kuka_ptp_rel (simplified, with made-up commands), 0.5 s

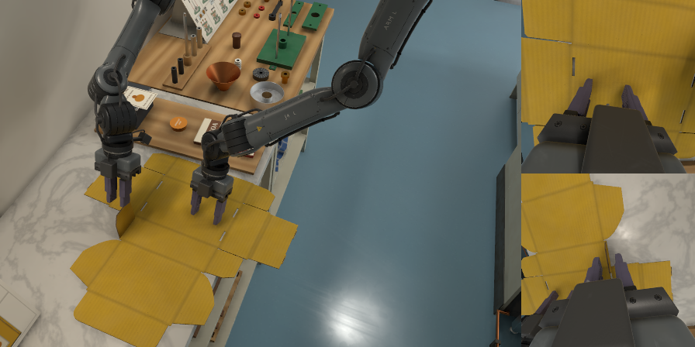R joints 34 15 -39 55 -39 -43 58, 609 -147 109, 34 14 -93, 22 -97 -7, 26. L joints 36 4 -82 53 -26 -51 110, 468 6 19, 34 5 -94, 15 -99 0, 56. Torso joints 671. Base. Camera 1053 523 1078, -56 -35 -75, -57 82 5

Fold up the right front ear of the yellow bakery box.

R: PTP_REL {A1 -9.65, A2 10.11, A3 -1.00, A4 16.13, A5 -0.11, A6 -0.51, A7 5.08}
R: GRIP(1.5)
L: PTP_REL {A1 0.04, A2 0.15, A3 0.10, A4 0.34, A5 -0.18, A6 -0.19, A7 0.09}
SET_torso({t1 -1.1})
